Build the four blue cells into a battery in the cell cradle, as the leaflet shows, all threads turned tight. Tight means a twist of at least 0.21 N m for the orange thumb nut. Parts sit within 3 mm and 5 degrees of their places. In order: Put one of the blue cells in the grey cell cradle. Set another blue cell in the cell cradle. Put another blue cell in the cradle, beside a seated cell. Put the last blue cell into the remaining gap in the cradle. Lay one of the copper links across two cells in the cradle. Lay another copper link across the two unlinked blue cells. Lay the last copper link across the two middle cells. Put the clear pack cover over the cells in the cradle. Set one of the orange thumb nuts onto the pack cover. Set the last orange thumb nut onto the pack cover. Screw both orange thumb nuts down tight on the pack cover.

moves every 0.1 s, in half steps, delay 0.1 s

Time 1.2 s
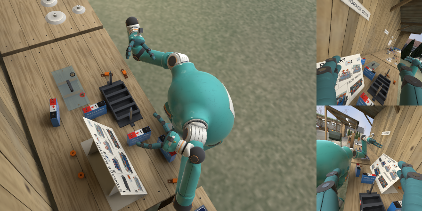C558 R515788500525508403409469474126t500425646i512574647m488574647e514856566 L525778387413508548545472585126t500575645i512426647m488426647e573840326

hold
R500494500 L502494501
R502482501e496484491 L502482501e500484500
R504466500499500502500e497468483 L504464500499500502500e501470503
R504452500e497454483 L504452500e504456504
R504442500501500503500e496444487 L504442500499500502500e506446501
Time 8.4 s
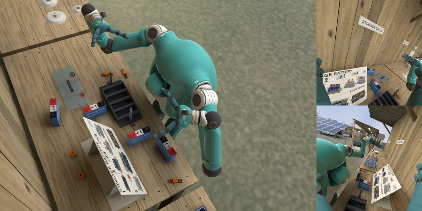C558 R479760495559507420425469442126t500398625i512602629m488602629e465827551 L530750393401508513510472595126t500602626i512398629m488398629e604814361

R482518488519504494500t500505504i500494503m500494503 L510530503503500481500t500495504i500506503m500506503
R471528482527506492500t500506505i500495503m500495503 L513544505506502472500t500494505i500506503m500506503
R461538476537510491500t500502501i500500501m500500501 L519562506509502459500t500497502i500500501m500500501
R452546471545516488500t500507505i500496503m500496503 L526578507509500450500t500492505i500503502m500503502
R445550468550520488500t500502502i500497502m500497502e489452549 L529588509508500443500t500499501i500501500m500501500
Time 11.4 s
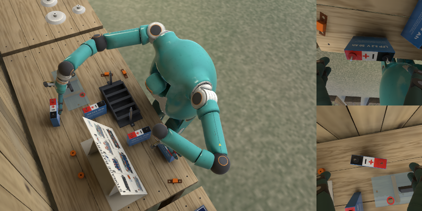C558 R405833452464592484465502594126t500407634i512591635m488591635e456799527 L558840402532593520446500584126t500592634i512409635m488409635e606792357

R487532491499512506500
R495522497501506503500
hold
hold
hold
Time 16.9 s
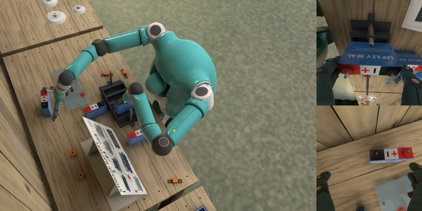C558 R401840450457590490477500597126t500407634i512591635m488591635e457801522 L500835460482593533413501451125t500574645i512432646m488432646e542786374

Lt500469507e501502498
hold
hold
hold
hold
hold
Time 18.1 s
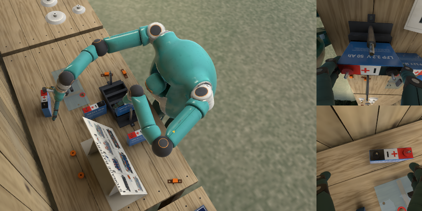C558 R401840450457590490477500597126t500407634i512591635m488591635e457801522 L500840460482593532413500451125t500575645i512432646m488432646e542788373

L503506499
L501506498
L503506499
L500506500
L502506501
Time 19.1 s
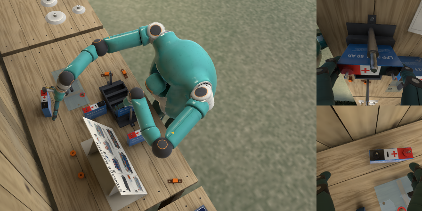C558 R401840450457590490477500597126t500407634i512591635m488591635e457801522 L501846460482593532413500451125t500575645i512432646m488432646e542792373

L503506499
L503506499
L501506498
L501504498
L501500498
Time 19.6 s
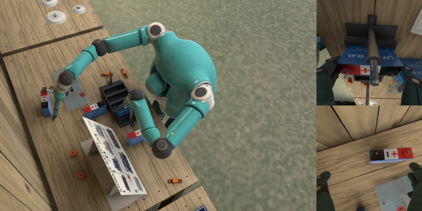C558 R401840450457590490477500597126t500407634i512591635m488591635e457801522 L501849460482593532413500451125t500575645i512432646m488432646e542794374

hold
hold
R493498508 L502502501t500480506i500519504m500519504
R484494516498498499500 L502500501t500496502i500504501m500504501
R468488530498496499500 Lt500501500i500499500m500499500
R455486541 L501496498t500501500i500497500m500498500
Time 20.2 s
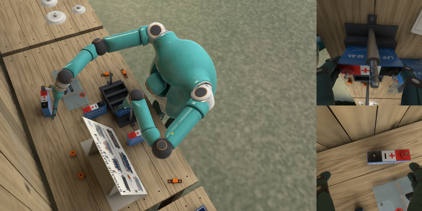C558 R399840452458590489476500597126t500407634i512591635m488591635e457801523 L501849460482593532413500451126t500577644i512431646m488431646e542795374

R449486547500496500500e495494522 L501488498t500502499i500497500m500497500
R452492547 L503476495t500503498i500494500m500494500
R467504532500498500500 L507462479495498502500t500508495i500490497m500490497
R483510514 L514452458490498501500t500504498i500493498e526450478
R495510504 L525454429485498503500t500501500m500496498e546444466
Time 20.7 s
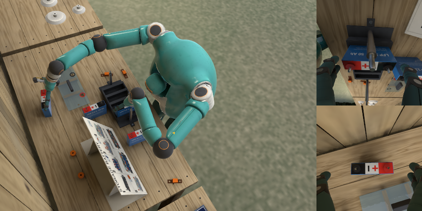C558 R388838462459590488473501596126t500407634i512591635m488591635e456799528 L502843457481594529413498450126t500582641i512422644m488423644e543791373

L532458408482498504500e566444459
R502502501 L536464397479498505500t500498501
L536464392477496505500
L537468390476496503500
L537470390476496503500
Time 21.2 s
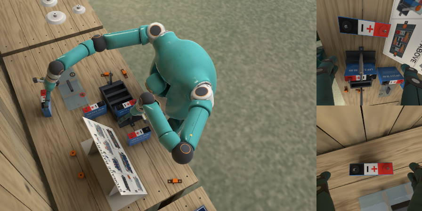C558 R387839463458590488473501596126t500407634i512591635m488591635e456800529 L510832431476597511415485450126t500581642i512420643m488420643e562777362

L537470390475498504500
L536468388475498504500
L538468389477496505500e612460500
L537470390477496505500
L536470392475496504500
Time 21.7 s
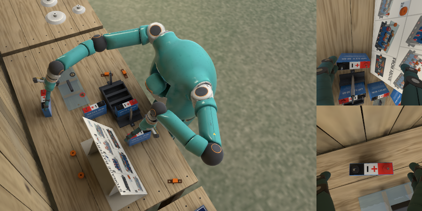C558 R387839463458590488473501596126t500407634i512591635m488591635e456800529 L521824400472595489417471452126t500581642i512420643m488420643e591767358

L534470396477496504500
L530474412480498503500
L524480431485498503500
L515486451489498503500
L509492471493498501500
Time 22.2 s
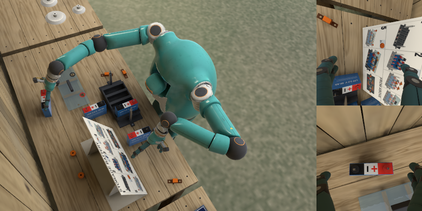C558 R387839463458590488473501596126t500407634i512591635m488591635e456800529 L529817377470591472419460457126t500581642i512420643m488420643e614761363

L505496487
hold
hold
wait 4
R497510501t500508506i500492506m500492506
R494524503501502503500t500511508i500489508m500489508
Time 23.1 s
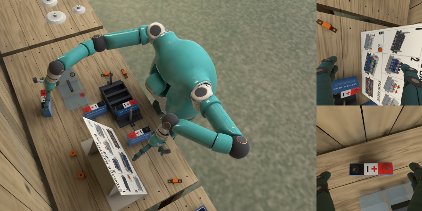C558 R387839463458590488473500596126t500407634i512591635m488591635e456800529 L529817374470591470420459457126t500581642i512420643m488420643e617760364

R495542504t500511508
R496550503500502500500t500512507i500489507m500489507
R497544501500502500500t500511505i500489505m500489505
R500532500t500510503i500489504m500489504
R500516500t500507501i500490502m500490502 L500500500
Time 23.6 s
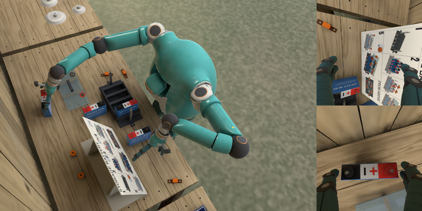C558 R386849464457590489475500597126t500423644i512577644m488577644e457804529 L529817374470591470419459457126t500581642i512420643m488420643e617760364

R500506500t500501500i500493501m500497501
Rt500498500i500495502m500494503
Rt500510505i500486505m500486505
Rt500524507i500478506m500476506
Rt500528506i500476505m500475505
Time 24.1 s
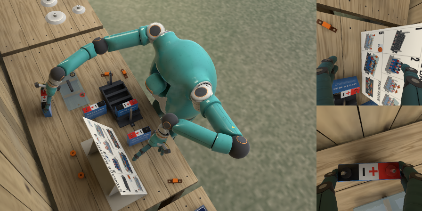C558 R386851464457590489475500597126t500425644i512570646m488571646e457805529 L529817374470591470420459457126t500581642i512420643m488420643e616760364

Rt500533507i500473503m500472503 L498500499
hold
Rt500530506i500472503
hold
R501500498
R501492498
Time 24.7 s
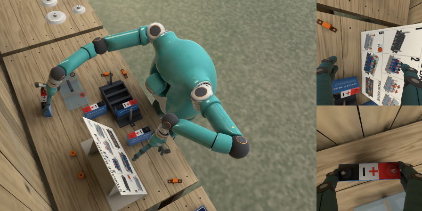C558 R386851464457590489475500597125t500427645i512569646m488569646e457805529 L529817374470591470419459457126t500581642i512420643m488420643e616760364

R502476496
R502446496
R504414497499496502500
R521386500499488502500
R542388502500478500500
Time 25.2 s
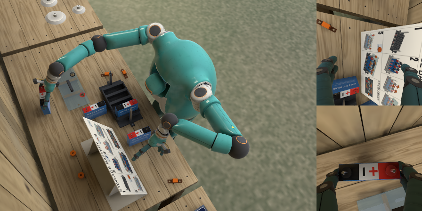C558 R387839463457590488473500596125t500427645i512569646m488569646e456801530 L529816374470590470420459457126t500581642i512420643m488420643e617760364

R565412502500460500500e495484547
R585446503500446500500e499506561
R596470504501440498500
R598474504500440500500
R599480502500438500500
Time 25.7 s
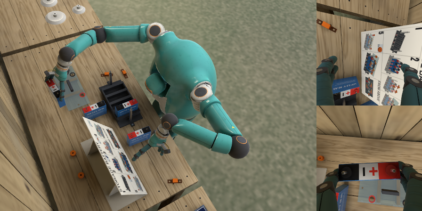C558 R407822464466590471435499576125t500427645i512569646m488569646e454797543 L529817374470591470420459457126t500581642i512420643m488420643e617760364

R599480502501438498500
R599480502501438498500
R598478501499438497500
R598480501499438497500
R598478499498438499500
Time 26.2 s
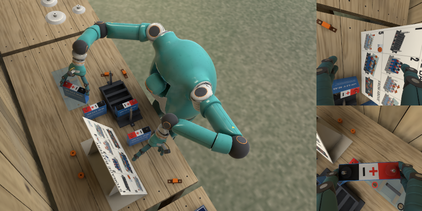C558 R434818464487590458404499529125t500427645i512569646m488569646e456798554 L529817374470591470420459457126t500581642i512420643m488420643e617760364

R598478499500438500500
R596480500501438498500
R591480500501442498500
R583482498499446497500
R569482499499456497500e499508477
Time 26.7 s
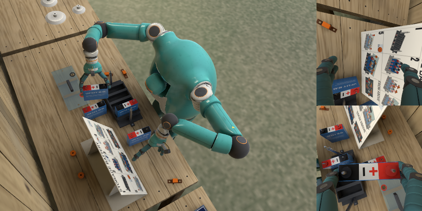C558 R459814464511590458404499473125t500427645i512569646m488569646e456798554 L529817374470591470420459457126t500581642i512420643m488420643e616760364

R553486499501466498500e498508478
R537488500500478500500e499502486
R522492501500486500500e498500492
R511492501e499498497
Re498498499
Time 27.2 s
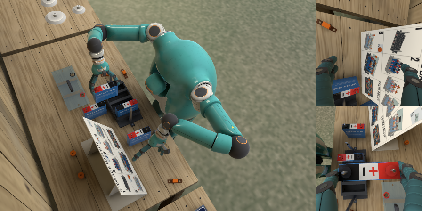C558 R471812464521590461413500451125t500427645i512569646m488569646e455800550 L529817374470591470419459457126t500581642i512420643m488420643e616760364

hold
hold
hold
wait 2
B498499500
B494493500
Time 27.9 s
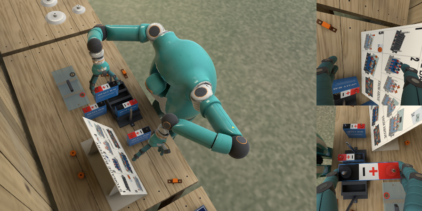C558 R471812464522590461413500451125t500427645i512569646m488569646e455800549 L529817374470591470420459457126t500581642i512420643m488420643e616760364

B487485500
B480478500
B475472500
B473468500
B472468500
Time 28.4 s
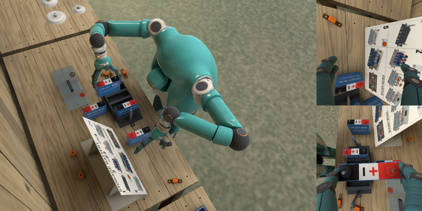C558 R473812475522590461413500451125t500427645i512569646m488569646e458800561 L532817385470591470419459457126t500581642i512420643m488420643e619760375

B473470500
B476473500
B481478500
B487485499
B493492499
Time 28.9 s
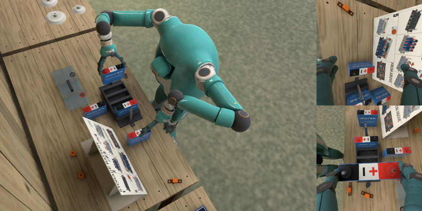C558 R478812496521590461413500451125t500427645i512569646m488569646e462800581 L536816406470590470420459457126t500581642i512420643m488420643e623760395

hold
hold
hold
hold
hold
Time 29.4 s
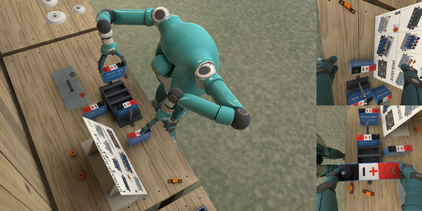C558 R478812498521590461413500451125t500427645i512569646m488569646e463800583 L537817407470591470419459457126t500581642i512420643m488420643e624760398

R501506503 L495506504500500496500t500506496i500494496m500494496
R500522500 L488514509499500490500t500511492i500488492m500488492
R499550502 L474528518498498478500i500489492
R501570503 L461540526497498469500m500493495
R500582504 L447554535495498459500
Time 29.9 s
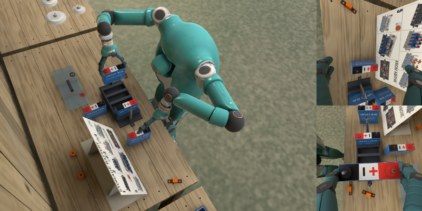C558 R478818498521590461413500451125t500427645i512569646m488569646e464803585 L534820410477593470417465457126t500590636i512411638m488411637e614764394

R501576503 L441560541494496453500
R501558503 L448560538493496458500e345538518
R501534503 L458554532496498466500e383514527
R502510501 L476540519497500480500e430496523
L491530509498500492500e467490514
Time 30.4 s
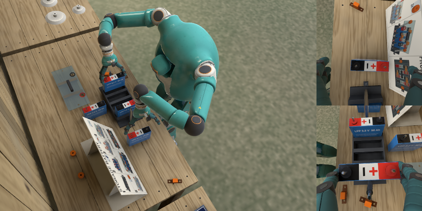C558 R478837499522590461413500451125t500427645i512569646m488569646e467813590 L521835419514593466411497455126t500593634i512408635m488409635e574774395

L499516502e491492504
L500508500e497498501
L500502500502500501500
R499492502
hold
